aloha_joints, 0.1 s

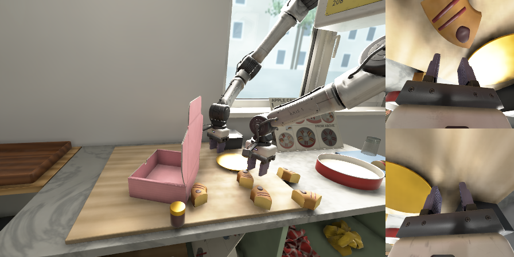R joints 25 26 -64 60 42 -57 -160, 426 -244 45, 0 0 -100, 25 -97 0, 40. L joints 35 1 -93 51 43 -57 -98, 370 -25 46, -1 0 -100, 25 -97 0, 40. Torso joints 717. Base. Camera 807 445 378, -33 -90 -29, -94 34 3
[0.603, 0.011, -1.623, 0.899, 0.745, -1.001, -1.716, 0.42, 0.442, 0.458, -1.109, 1.052, 0.734, -0.992, -2.791, 0.43, 0.717, 0.000, 0.000, 0.000]

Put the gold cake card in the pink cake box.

[0.589, -0.050, -1.618, 0.778, 0.756, -0.953, -1.761, 0.42, 0.441, 0.420, -1.116, 0.993, 0.726, -0.964, -2.798, 0.42, 0.717, 0.000, 0.000, 0.000]
